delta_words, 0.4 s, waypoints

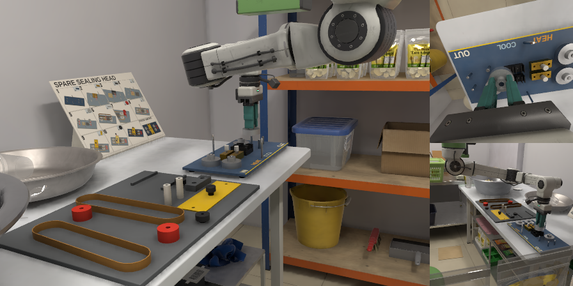R 107 242 1287, 0 100 -1, -46 -1 -89, 23. Base. Camera 348, -1 23 97, 100 4 0

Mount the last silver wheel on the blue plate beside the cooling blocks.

R right 28 down 17 away 24 tipaway 0 close 10 B500500500
